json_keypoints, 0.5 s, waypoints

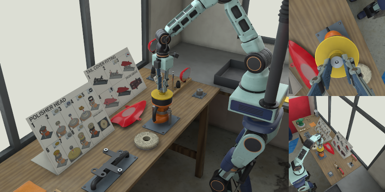R 455 195 233, 0 0 -100, -97 23 0, 27. Base. Camera -304 1548 1093, 47 -72 -51, -84 -54 -1
{"arm": {"points": [455.0, 195.8, 352.6, 478.4, 189.7, 232.8, 432.4, 200.7, 232.5]}, "base": [0.0, 0.0, 0.000]}

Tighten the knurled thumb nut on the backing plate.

{"arm": {"points": [454.1, 195.2, 353.7, 482.5, 187.7, 233.9, 426.7, 201.4, 233.5]}}
